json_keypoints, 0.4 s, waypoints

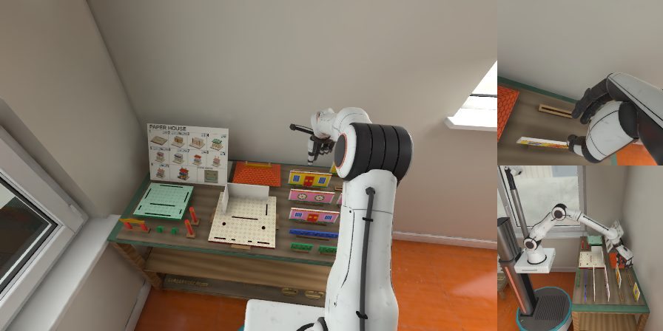R 799 -54 929, -11 2 -99, 93 -34 -11, 32, tips 21 40 176, 34 93 178, 9 93 178, -14 57 93, -31 55 84. Base. Camera 24 165 1615, 71 8 -70, 11 -99 0
{"arm": {"points": [811.7, -56.5, 1048.5, 774.8, -45.4, 932.0, 822.9, -63.0, 926.4], "thumb": [21.2, 40.0, 176.3], "index": [33.7, 92.9, 178.1], "middle": [9.1, 92.9, 177.8], "ring": [-13.9, 57.1, 93.4], "little": [-30.5, 55.3, 84.4]}, "base": [0.0, 0.0, 0.000]}

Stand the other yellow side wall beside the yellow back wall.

{"arm": {"points": [862.3, -188.6, 1035.3, 834.2, -191.2, 915.9, 885.7, -196.4, 915.1], "thumb": [21.4, 39.4, 176.4], "index": [33.6, 93.3, 178.1], "middle": [9.0, 92.7, 177.9], "ring": [-14.0, 57.1, 93.4], "little": [-29.5, 55.5, 84.2]}}
